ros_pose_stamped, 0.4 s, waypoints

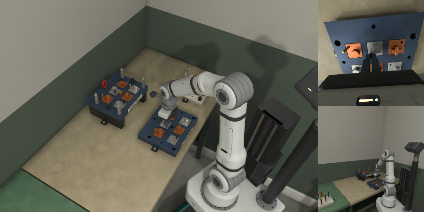R 55 -381 68, 0 0 -100, -93 -38 0, 5. Base. Camera 651 253 1142, -44 -51 -74, -79 61 4
pose: {position: {x: 0.0546, y: -0.3813, z: 0.0683}, orientation: {x: 0.830, y: -0.558, z: -0.001, w: 0.000}}
gripper: {position: 0.0045}
base: {forward: 0.0000, left: 0.0000, turn_left: 0.000}

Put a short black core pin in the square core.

pose: {position: {x: 0.0546, y: -0.3814, z: 0.0671}, orientation: {x: 0.832, y: -0.555, z: 0.000, w: 0.000}}
gripper: {position: 0.0175}
base: {forward: -0.0001, left: 0.0000, turn_left: 0.000}
